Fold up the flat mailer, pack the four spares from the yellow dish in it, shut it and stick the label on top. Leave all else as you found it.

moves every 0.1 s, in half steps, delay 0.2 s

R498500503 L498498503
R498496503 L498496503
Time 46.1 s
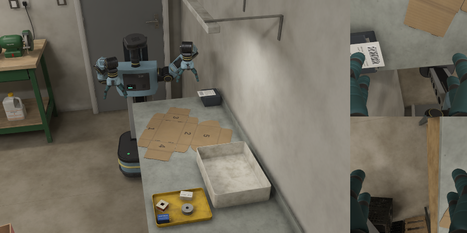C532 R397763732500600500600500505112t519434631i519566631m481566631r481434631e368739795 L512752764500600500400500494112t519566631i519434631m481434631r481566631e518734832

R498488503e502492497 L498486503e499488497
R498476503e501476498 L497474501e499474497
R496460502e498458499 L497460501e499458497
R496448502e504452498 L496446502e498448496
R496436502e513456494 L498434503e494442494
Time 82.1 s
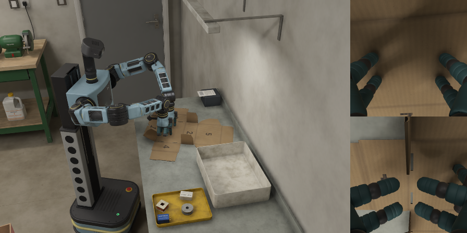C532 R475788660500600500517500599024t518479608i519520608m481518608r481482608e423721606 L483800692500600500525500597078t518547631i519453631m481453631r481547631e456719759

R654504475 Lt500499500i500502500m500502500r500498500
R629534478 Li500501500m500501500r500499500
R583570486 Li500500501m500500501
R536578494 Lt501500500
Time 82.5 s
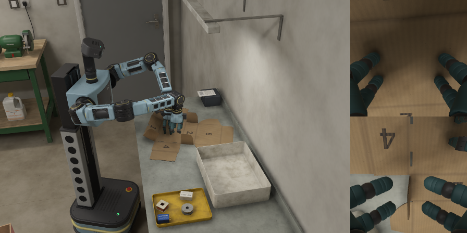C532 R500784656499600501517500599033t518475609i519525609m481524609r481475610e431725623 L483800692500600500524500597077t518547631i519454631m481454631r481546631e456719759

R513558498 Li500499500r500500501
Lt500501500m500499500r500501500
Li500499500
hold
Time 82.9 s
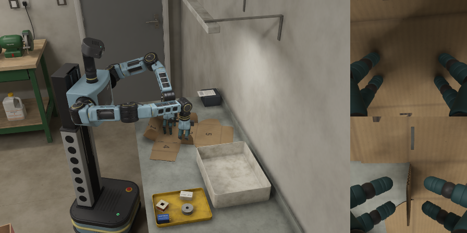C532 R504794655500600500517500599033t518475609i519525609m481524610r481475610e434732628 L483800693501600500524500597077t519547631i519454631m481454631r481546631e456719760

hold
hold
hold
R501502498
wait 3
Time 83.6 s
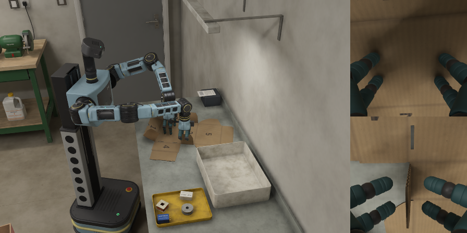C532 R504794655500600500517500599033t518475609i519525609m481524610r481475610e434732627 L483800693500600500524500597077t518547631i519454631m481454631r481546631e456719760

Rt500505500i500495500m500495500r500504500
hold
Rt500505500i500495500m500495500r500505500
Rt500505500i500495500m500495500r500506500
Rt500505500i500495500m500495500r500506500
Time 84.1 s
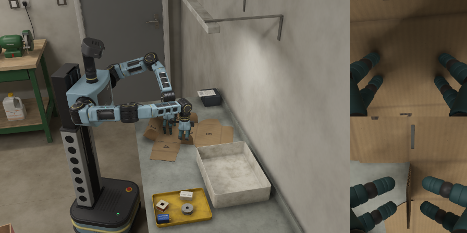C532 R505794655500600500517500599025t518479609i519521609m481521609r481478610e434732627 L483800693500600500524500597077t518547631i519454631m481454631r481546631e456719760

Rt500505500i500495500m500495500r500506500
Rt500505500i500495500m500495500r500506500
Rt500505500i500495500m500495500r500506500
Rt500505500i500495500m500495500r500506500
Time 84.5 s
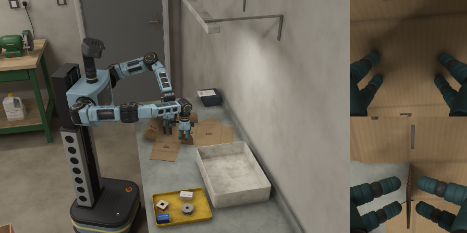C532 R505794655500600500517500599015t518485609i519516609m481516609r481484610e434732627 L483800693500600500524500597077t518547631i519454631m481454631r481546631e456719760

Rt500505500i500495500m500495500r500506500
Rt500505500i500495500m500495500r500506500
Rt500505500i500495500m500495500
Rt500502498i500496498m500496497r500504497
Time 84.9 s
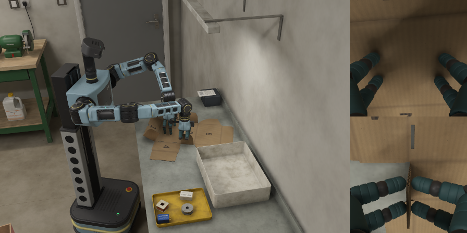C532 R505794655500600500517500599002t518492609i519510609m481510609r481492610e434732627 L483800693500600500524500597077t518547631i519454631m481454631r481546631e456719760

Rt500507493i500488490m500488489r500512489
Rt500512487i500482481m500481480r500519480
Rt500513487i500481479m500480479r500520478
Rt500512489i500482481m500481481r500519480
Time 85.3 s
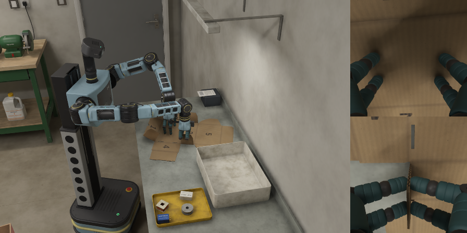C532 R505794655500600500517500599000t518494608i519507609m481507609r481494609e434732627 L483800693500600500524500597077t518547631i519454631m481454631r481546631e456719760

R500498500i500482482
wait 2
Rt500500499i500495498
Rt500498501i500512505m500482482
Rt500490511i500513507
Ri500514507
Rt500492510i500511505
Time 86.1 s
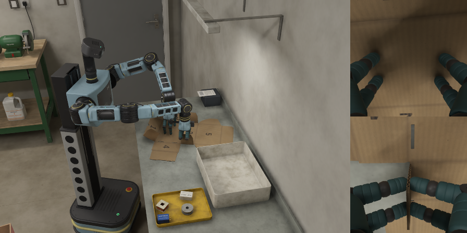C532 R505795655500600500517500599000t519493608i519508609m481507608r481494608e434732628 L483800693500600500524500597077t518547631i519454631m481454631r481546631e456719760

Rt500492509i500506505
Rt500493507i500503504
Rt500496504i500502504
hold
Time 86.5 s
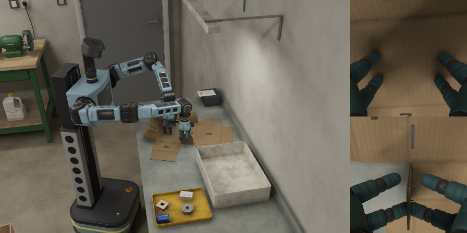C532 R505795655500600500517500599027t519480623i519523617m481507608r481494608e434732628 L483800693500600500524500597077t518547631i519454631m481454631r481546631e456719760

hold
R495494501
R487488502
R475482504
R465476505
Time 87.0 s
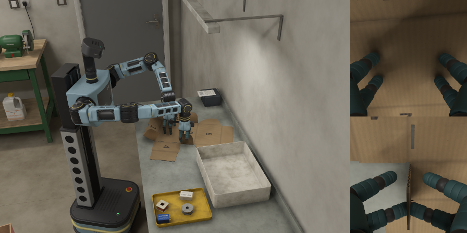C532 R504794655500600500517500599031t519478625i519525620m481507608r481494608e433731627 L483800693500600500524500597077t518547631i519454631m481454631r481546631e456719760

R452476507
R444480509
R438486510
R437494512
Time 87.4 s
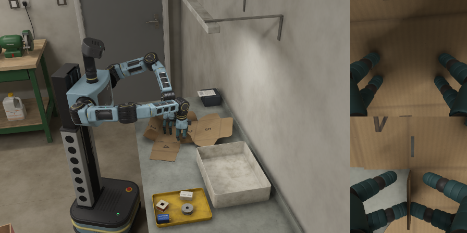C532 R500792656500600500517500599031t519478625i519525620m481507608r481494609e432728621 L483800692500600500525500597077t518547631i519454631m481454631r481546631e456719760

R437504512e480480463
R437514512
R443526510
R450534510
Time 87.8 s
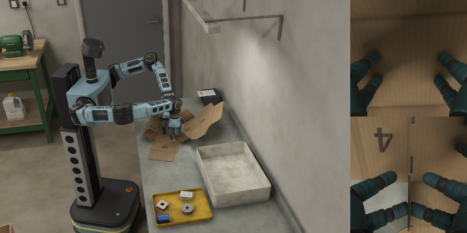C532 R489791657501600500517500599031t519478625i519525620m481507608r481494609e427723612 L482800692500600500525500597078t518547631i519453631m481453631r481546630e456719760

R465530507
hold
hold
hold
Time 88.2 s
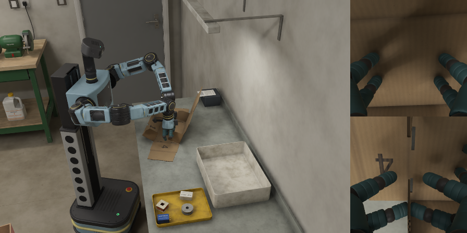C532 R481794659501600500517500599031t519478625i519525620m481506608r481495608e425723609 L482800692500600500525500597078t518547631i519453631m481453631r481546631e456719759

hold
R487514502501502503500 L500516504t500490500i500514500m500516500r500486500
R477522503501506503500 L498506503500500500500t500477498i500533496m500534495r500468496
R475528504 L488470505500510500500t500465494i500550487m500551486r500451487
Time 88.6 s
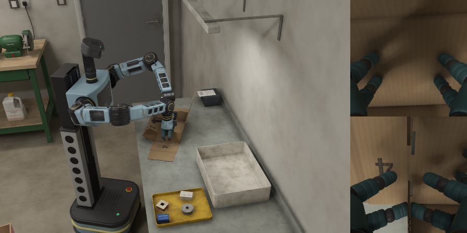C532 R481795659501600500517500599031t519478625i519525620m481506607r481495608e425723608 L482800692500600500525500597078t518547631i519453631m481453631r481546630e456719759

R480528502 L473434503500524500500t500468491i500548481m500547479r500453481
R487524502 L458414496503538495500t500482492i500528485m500525484r500473485
R493524500 L448424493506548490500t500493490i500508485m500509483r500490483
L448452490509554484500t500516490i500475492m500483489r500520490
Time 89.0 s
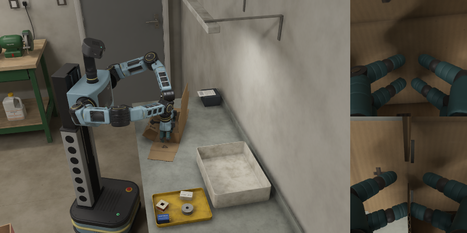C532 R478798659501600500519500598031t519478625i519525620m481507607r481495607e424724607 L481797693500600500530500595003t518515626i519495622m481495622r481506623e455717761

L454472491508552482500t500513488m500482491
Ri500505504 L471488494505536487500i500478497m500482496r500518495
hold
Ri500505503
